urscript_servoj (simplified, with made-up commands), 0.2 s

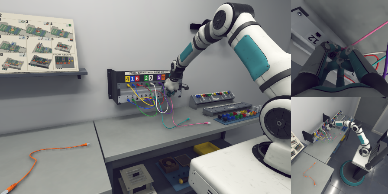R joints 10 39 82 0 28 -92, 800 -129 1027, 50 -9 -86, 15 99 -2, 5, tips 0 -6 142, -14 5 115, 7 8 138, -4 14 139, 20 7 90. Torso joints 703. Base. Camera -78 449 1308, 87 -40 -27, -41 -91 2
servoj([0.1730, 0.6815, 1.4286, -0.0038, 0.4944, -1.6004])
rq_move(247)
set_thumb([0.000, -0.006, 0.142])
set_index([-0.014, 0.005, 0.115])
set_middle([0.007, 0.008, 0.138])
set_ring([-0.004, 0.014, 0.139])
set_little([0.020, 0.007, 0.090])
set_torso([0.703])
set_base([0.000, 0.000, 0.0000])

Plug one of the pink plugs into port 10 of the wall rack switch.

servoj([0.1738, 0.6749, 1.4382, 0.0011, 0.4992, -1.6066])
rq_move(255)
set_thumb([0.000, 0.007, 0.132])
set_index([-0.018, 0.006, 0.107])
set_middle([0.002, -0.001, 0.130])
set_ring([-0.001, 0.006, 0.133])
set_little([0.020, 0.007, 0.093])
set_base([0.000, 0.000, 0.0001])
